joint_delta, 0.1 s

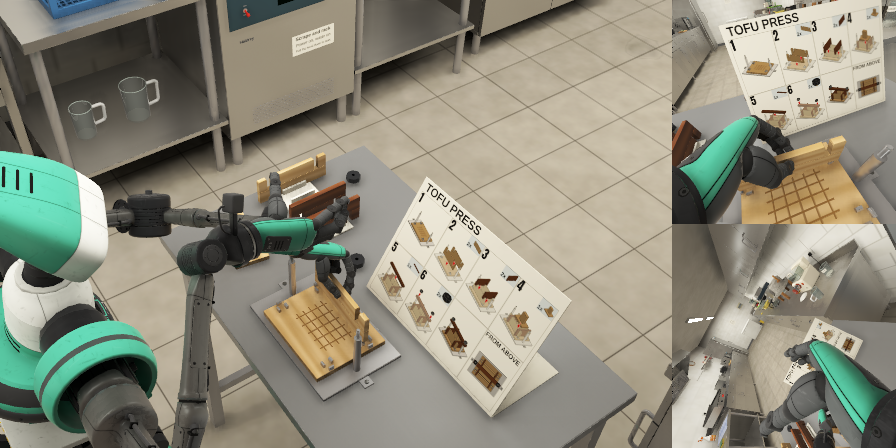R joints 19 101 46 124 -96 64 -37, 444 -256 545, 74 67 -4, 64 -72 -26, 96, tips 15 -12 123, 21 106 124, 4 106 125, -13 107 122, -28 104 102. L joints 73 6 -60 84 35 -74 74, 585 -148 108, 0 -46 -89, -100 -1 0, 6, tips 15 -36 123, 24 -57 125, 7 -58 125, -10 -43 56, -22 -42 51. Torso joints 217. Base. Camera -52 -1056 1409, 40 59 -70, 83 -56 1

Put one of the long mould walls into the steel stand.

L495495492497469498530494t503479492i498511496m499510495r500500500l501500500 B500500500
